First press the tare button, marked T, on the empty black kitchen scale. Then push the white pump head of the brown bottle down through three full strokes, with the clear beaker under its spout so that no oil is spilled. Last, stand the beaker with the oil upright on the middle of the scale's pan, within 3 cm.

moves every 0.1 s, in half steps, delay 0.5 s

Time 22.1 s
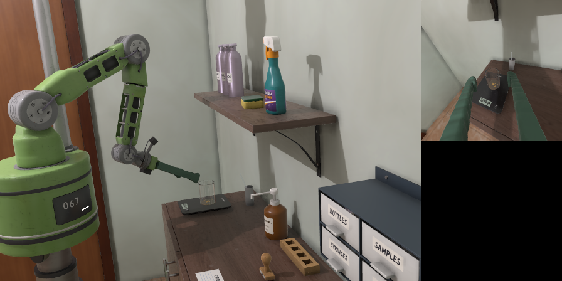C513 R464638688566550556565500424099e426502655

hold
hold
hold
hold
hold
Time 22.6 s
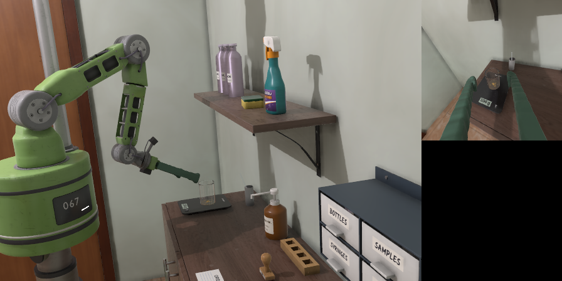C513 R464638688566550556565500424099e426502655

hold
hold
hold
hold
hold
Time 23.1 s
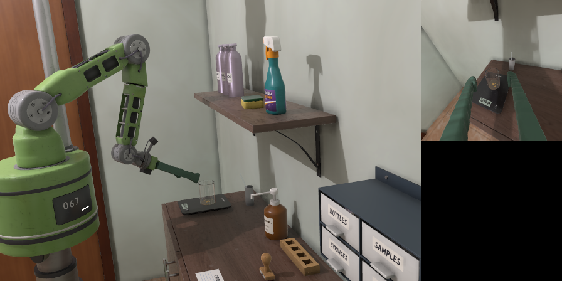C513 R464638688566550556565500424099e426502655

done
